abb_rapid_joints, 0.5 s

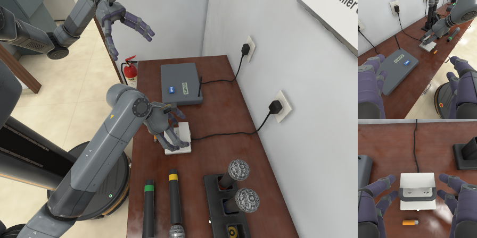R joints 43 34 -46 106 -152 85 -43, 685 -70 947, 58 0 -81, 0 -100 0, 103, tips 22 -61 176, 22 61 176, -22 61 176, -22 -61 176. L joints -5 38 28 125 -97 87 -126, 528 249 1125, 51 -61 -61, -77 -63 -2, 151, tips 22 88 176, 22 -88 176, -22 -88 176, -22 88 176. Torso joints 666. Camera 661 -380 1517, 4 54 -84, 100 -9 -1
T_ROB_R: MoveAbsJ [42.9,34.3,-46.3,105.9,-151.5,85.4,-43.0], vmax, fine, tool0;
T_ROB_R: g_MoveTo 103.2;
T_ROB_R: Set_thumb [22.1,-61.5,176.0];
T_ROB_R: Set_index [22.1,60.9,176.1];
T_ROB_R: Set_middle [-22.1,60.9,176.1];
T_ROB_R: Set_ring [-22.1,-60.8,176.1];
T_ROB_L: MoveAbsJ [-5.2,38.4,28.0,125.3,-96.5,86.6,-125.6], vmax, fine, tool0;
T_ROB_L: g_MoveTo 151.3;
T_ROB_L: Set_thumb [22.1,87.6,175.9];
T_ROB_L: Set_index [22.1,-87.7,175.8];
T_ROB_L: Set_middle [-22.1,-87.7,175.8];
T_ROB_L: Set_ring [-22.1,87.7,175.8];
Set_torso [666.4];

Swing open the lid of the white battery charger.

T_ROB_R: MoveAbsJ [43.2,34.1,-46.3,105.6,-151.4,85.4,-43.3], vmax, fine, tool0;
T_ROB_R: g_MoveTo 82.3;
T_ROB_R: Set_thumb [22.1,-53.2,176.0];
T_ROB_R: Set_index [22.1,48.5,176.1];
T_ROB_R: Set_middle [-22.1,48.5,176.1];
T_ROB_R: Set_ring [-22.1,-48.5,176.1];
